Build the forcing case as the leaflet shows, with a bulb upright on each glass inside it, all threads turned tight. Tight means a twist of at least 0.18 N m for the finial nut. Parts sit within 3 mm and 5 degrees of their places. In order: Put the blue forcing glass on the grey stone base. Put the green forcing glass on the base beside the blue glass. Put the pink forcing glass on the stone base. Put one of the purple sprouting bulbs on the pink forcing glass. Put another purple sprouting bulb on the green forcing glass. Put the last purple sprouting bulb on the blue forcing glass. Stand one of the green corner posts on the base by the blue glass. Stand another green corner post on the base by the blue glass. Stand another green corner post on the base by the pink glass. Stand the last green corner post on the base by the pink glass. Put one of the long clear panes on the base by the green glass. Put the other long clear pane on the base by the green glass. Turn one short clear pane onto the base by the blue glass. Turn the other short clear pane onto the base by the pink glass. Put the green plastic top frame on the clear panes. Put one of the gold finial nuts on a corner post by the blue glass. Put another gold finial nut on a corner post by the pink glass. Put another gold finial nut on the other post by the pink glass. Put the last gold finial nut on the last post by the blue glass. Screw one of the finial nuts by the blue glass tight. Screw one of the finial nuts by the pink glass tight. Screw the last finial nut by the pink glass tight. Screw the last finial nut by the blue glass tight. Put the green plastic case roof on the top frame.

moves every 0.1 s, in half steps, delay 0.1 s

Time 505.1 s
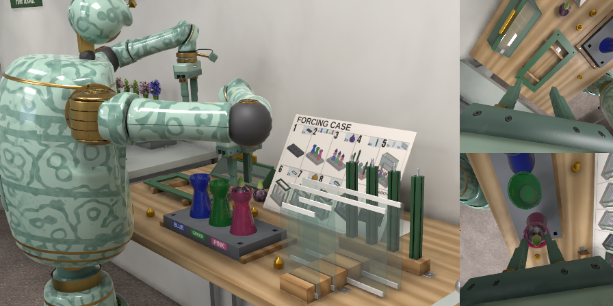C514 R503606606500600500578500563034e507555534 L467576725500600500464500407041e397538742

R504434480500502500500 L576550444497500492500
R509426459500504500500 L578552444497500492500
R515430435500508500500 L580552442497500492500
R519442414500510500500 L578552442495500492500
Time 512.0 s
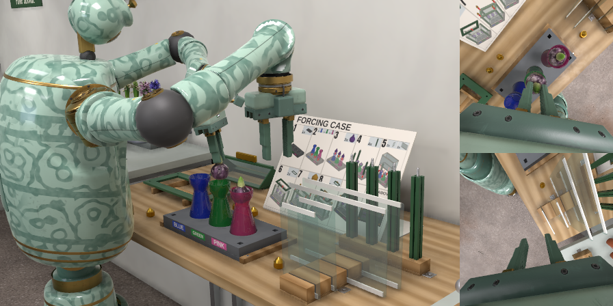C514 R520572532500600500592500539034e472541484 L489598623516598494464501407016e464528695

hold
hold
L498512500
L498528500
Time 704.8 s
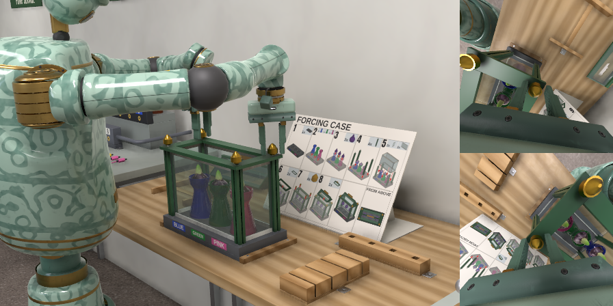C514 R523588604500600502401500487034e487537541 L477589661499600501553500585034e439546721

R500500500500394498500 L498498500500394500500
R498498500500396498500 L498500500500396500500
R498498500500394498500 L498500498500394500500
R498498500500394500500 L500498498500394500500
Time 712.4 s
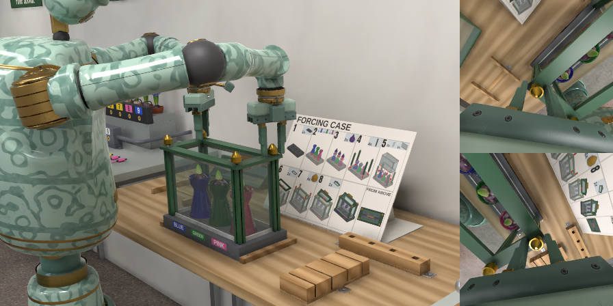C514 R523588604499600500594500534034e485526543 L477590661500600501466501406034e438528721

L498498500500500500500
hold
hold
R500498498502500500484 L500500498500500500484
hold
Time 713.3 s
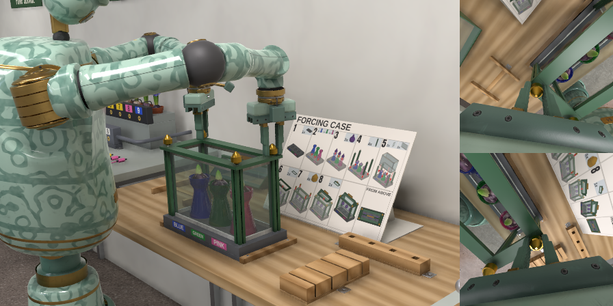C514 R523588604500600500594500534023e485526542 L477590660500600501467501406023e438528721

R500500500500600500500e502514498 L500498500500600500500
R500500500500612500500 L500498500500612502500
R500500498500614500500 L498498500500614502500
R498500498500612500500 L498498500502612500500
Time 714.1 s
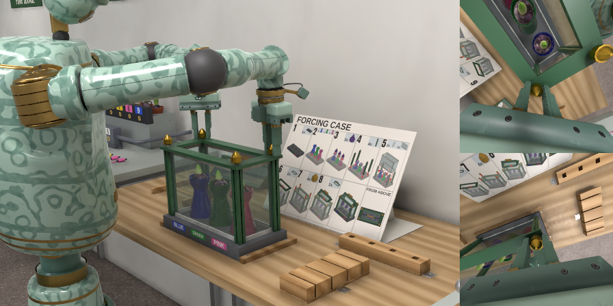C514 R523588604500600500542500409023e486530542 L477590660500600500403500525023e438536722

R500500498500614500500 L500500500502614500500
R498500498500612500500e502516498 L500500500502612500500
R498500500500612500500 L498500500502612500500
R498500500500612502500 L498500502502612500500
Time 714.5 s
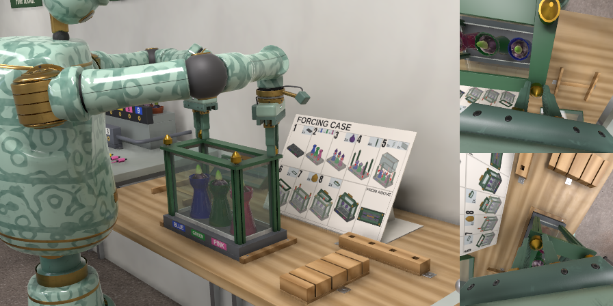C514 R523588604500600500460500408023e486532541 L477590660501600500454500589023e438540722

R498500500500612502500 L498500502502612500500
R498498500500612500500 L500500500502612502500
R498498500500614500500 L500500500504614500500
R500498500500612502500e500522502 L498500500502612500500
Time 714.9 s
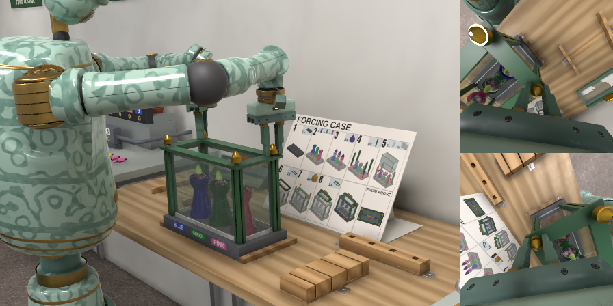C514 R523588604500600500405500468023e487535541 L477590660500600500535500594023e438545722

R500498500500614500500 L498500502502614500500
R498500500500614500500 L498500502502614500500
R498498500500588500500 L500500500502588500500
R498498500500544500500 L500500500502544500500
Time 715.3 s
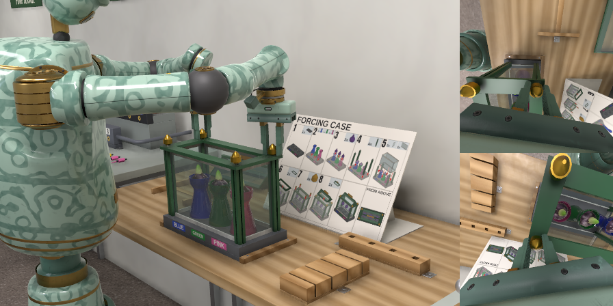C514 R523588604499600500413499549023e487539542 L477590661500600500593500537023e439550721

R500498500500512500511 L500500500502512500511
hold
hold
R498500500 L498500500
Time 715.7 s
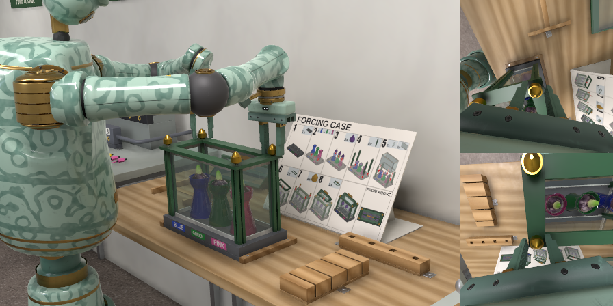C514 R523588604499600500424500565034e487540542 L477590660500600500598500518034e439551720

R498500500500476500500 L498500500500476500500
R498500500500434500500 L498500500500436500500
R500498498500406500500 L498500500500406498500
R500500498500396500500 L500500500500394498500
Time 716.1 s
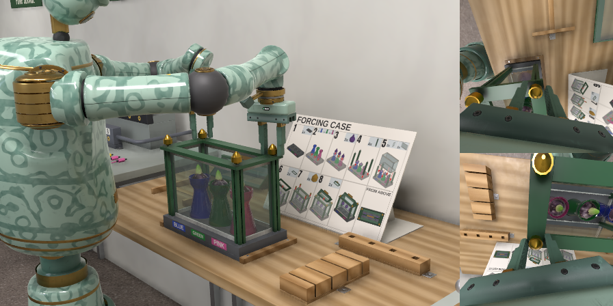C514 R523588604499600500411500547034e487539542 L477590661500600501592500538034e439550721

R500500500500396500500 L500500498500394500500
R500500500500394502500 L502500498500394500500
R500498500500394500500 L502500498500394498500
R498498500502394500500 L500500500500394498500
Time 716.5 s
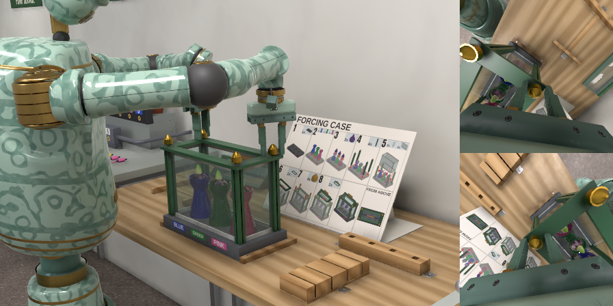C514 R523588604499600499404499471034e487535542 L477590661500600501539499592034e439544721

R498498500500394500500 L498500500500394500500
R500500498500394500500 L500500498500394500500
R500500498500394500500 L500500500500394500500
R500498500500396500500 L500500500500396500500
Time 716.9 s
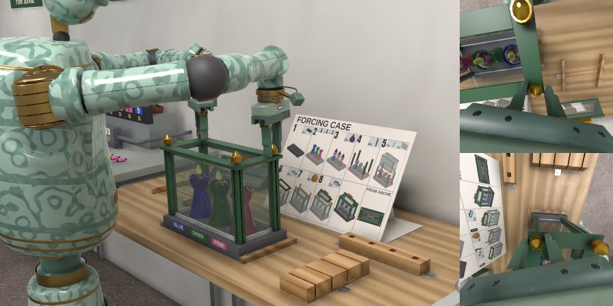C514 R523588604500600500453499412034e486532542 L477590660500600501461499592034e439540722

R500498500500394500500 L500500500500394498500
R500500500500394500500 L500500500500394498500
R500498500502396500500 L498500500500394500500
R500498500502396500500e500498498 L498500498500396500500
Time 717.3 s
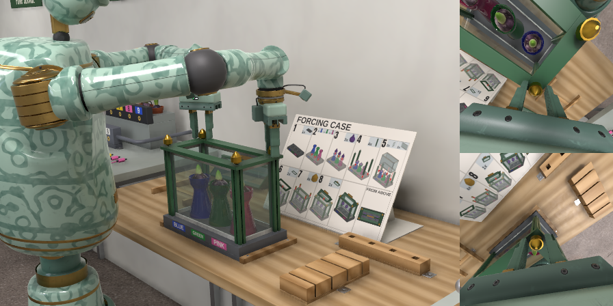C514 R523588604500600500530500405034e486529542 L477590661501600501407500538034e438536722

R500500498500418500500 L500500498500418500500
R498500500500460500500 L500500500500460500500
R498500500500490500500
hold
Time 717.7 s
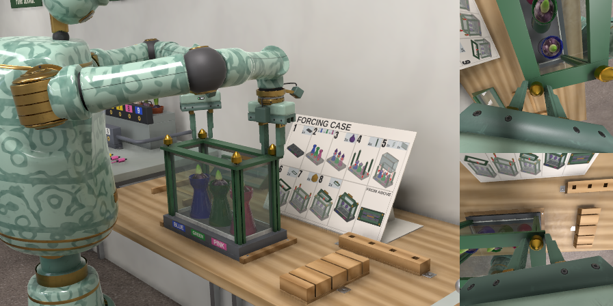C514 R523588604500600500576500435034e486529542 L477590661500600501402500482034e438533722

L500500498500500500500
hold
hold
R500498500500500500485 L498500500500500500485
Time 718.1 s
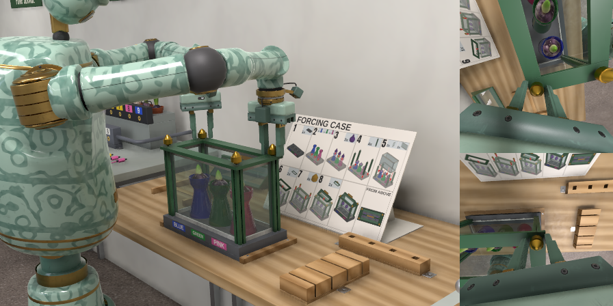C514 R523588604500600500576500435034e486529542 L477590661500600501402500482034e438533722

hold
hold
hold
R498500500500504500500 L500500500500504500495
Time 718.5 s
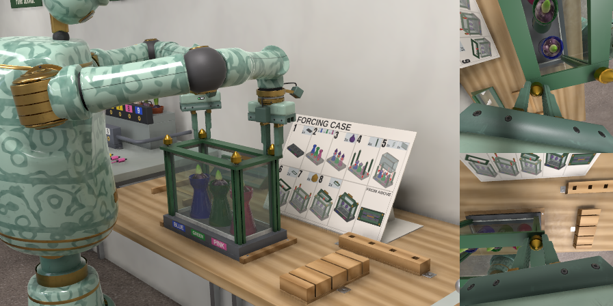C514 R523588604500600500576500435023e486529542 L477590661500600501402500482024e438533722

R498500500500522500495 L500500500500522500500
R498500500500542500500 L500500500500542500500
R500500500500552500500 L498500500500552500500
R500500500500552500500 L498500500500554500500
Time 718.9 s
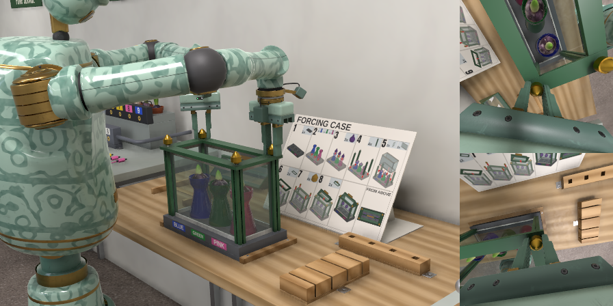C514 R523588604500600500561500421023e486529542 L477590661500600501400500502023e438534722

R498500500500554500500 L498500500500554500500
R498500500500554500500 L500500500500554502500
R500498500500552500500 L500500500500552502500
R500498500500552500500 L498500500500554502500
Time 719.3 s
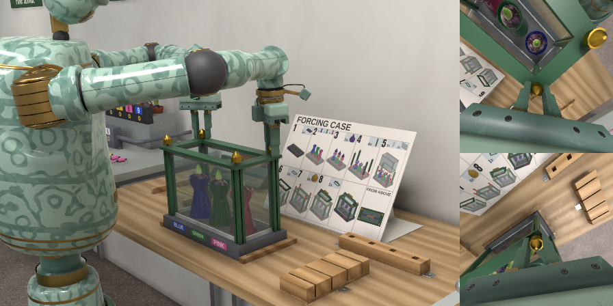C514 R523588604500600500526500403023e486530542 L477590661500600501409500541023e438536722

R498498500500552500500 L498500500500552500500
R498498500500552500500 L498500500500552500500
R500498500502554500500 L498500500500554502500
R500498500500554500500 L498500500500554502500
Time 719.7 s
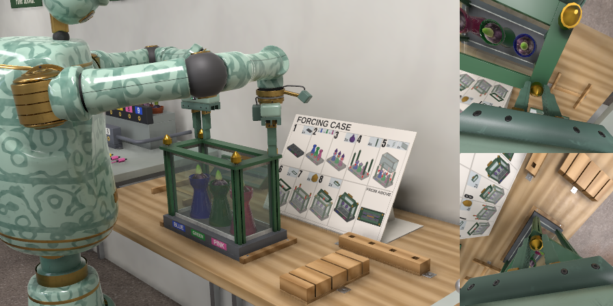C514 R523588604500600500487500401023e486531542 L477590660500600500432500573023e438538722

R500498500500552500500 L498500500500552502500
R498498498500550500500 L498500500500550500500
R498498498500538500500 L496500500500540500500
R500498500500526500500 L498500502500526500500
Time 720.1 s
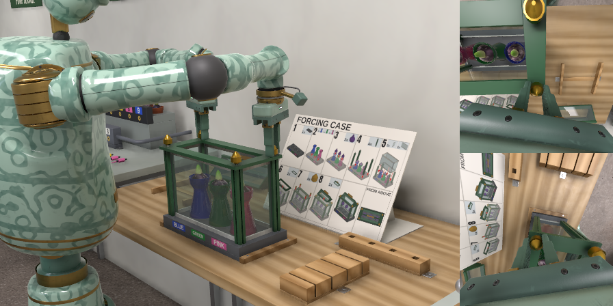C514 R523588604500600500452500412023e486532542 L477590660500600500463500593024e439540722

R498498500500492500500 L498498500500490500500
hold
hold
hold
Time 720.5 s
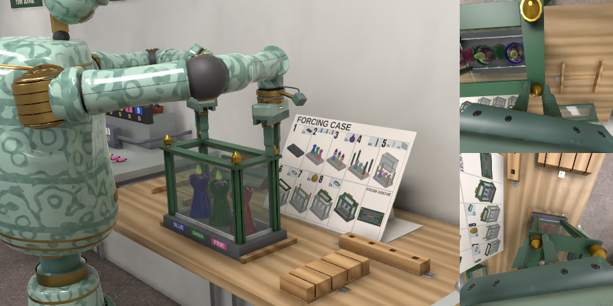C514 R523588604500600500452500412023e486532542 L477590660500600500462500592024e439540722

hold
R498498500500524500500 L500498500500526500500
R498498500500552500500 L500498500500554500500
R498498500500568500500 L498498500500566500500
R498498500500570500500 L498500500500568500500
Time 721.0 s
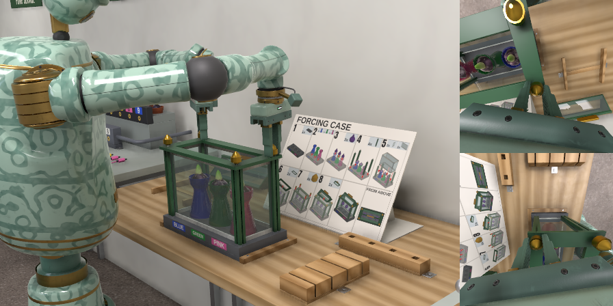C514 R523588604500600500433500426024e486533542 L477590660499600500485500599025e439541722

R498498500500570500500 L498500500500570500500
R498498500500568500500 L498500500500568500500
R500500498500570500492 L498500502500570500500
R500500498500570500500 L498500502500568500500
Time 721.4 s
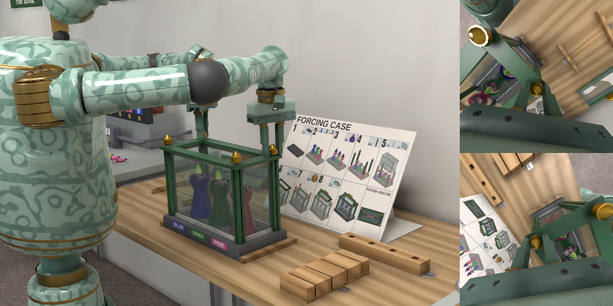C514 R523588604500600500406500467025e486534542 L477590660499600500534500594025e439544721

R498500500500568500504 L498500502500568500500
R498500502500566500500 L500500502500568500500
R498500502500568500500 L500500502500570498500
R498498500500568500500 L500500502500568498500
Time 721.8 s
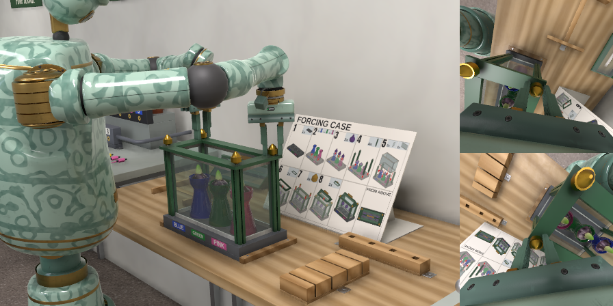C514 R523588604500600500401500516025e487536541 L477590660499600500575500566026e439547721

R498498500500568500500 L500500502500568500500
R498498500500564500500 L500500500500564500500
R498500500500540500500 L500500500500540500500
R498500500500514500500
